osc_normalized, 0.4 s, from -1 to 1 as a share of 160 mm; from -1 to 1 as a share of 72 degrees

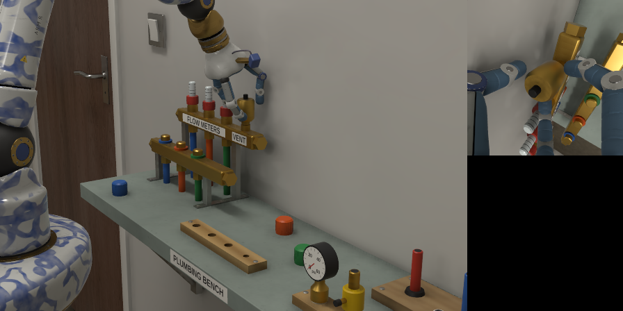R 578 -150 219, 42 -18 -89, -64 63 -44, 49, tips 0 -33 147, 29 16 147, -28 16 146. Base. Camera -685 -931 541, 81 52 -28, 54 -84 0

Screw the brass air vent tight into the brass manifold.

[0.001, 0.000, -0.010, 0.021, -0.012, -0.040, 0.49, 0.000, -0.001, 0.002, -0.037, -0.014, 0.000, 0.030, -0.016, 0.000, 0.000, 0.000, 0.000]
